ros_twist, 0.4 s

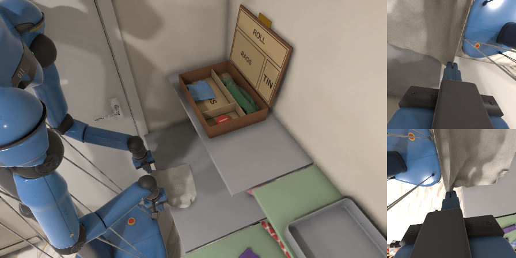R 294 -110 63, 9 0 -100, 100 0 9, 2. L 295 106 63, 10 0 -100, -100 0 -10, 2. Base. Camera 303 -669 1196, 20 63 -75, 93 -36 -5

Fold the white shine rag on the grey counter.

right_twist: {linear: {x: 0.041, y: 0.006, z: 0.043}, angular: {x: 0.02, y: 0.03, z: -0.09}}
right_gripper: {position: 0.000}
left_twist: {linear: {x: 0.055, y: -0.005, z: 0.043}, angular: {x: 0.00, y: 0.05, z: -0.07}}
left_gripper: {position: 0.001}
cmd_vel: {linear: {x: 0.000, y: 0.000}, angular: {z: 0.000}}
